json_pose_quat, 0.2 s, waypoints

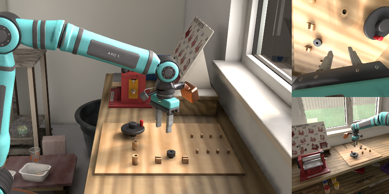R 628 304 871, 0 0 -100, -84 54 0, 48. Base. Camera 994 -902 1459, -32 88 -35, 94 35 2
{"arm": {"position": [0.628, 0.304, 0.871], "rotation": [0.001, -0.480, 0.877, 0.001], "gripper": 0.048}, "base": [0.000, 0.000, 0.000]}

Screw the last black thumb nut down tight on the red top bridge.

{"arm": {"position": [0.657, 0.271, 0.859], "rotation": [0.003, -0.572, 0.820, -0.002]}}
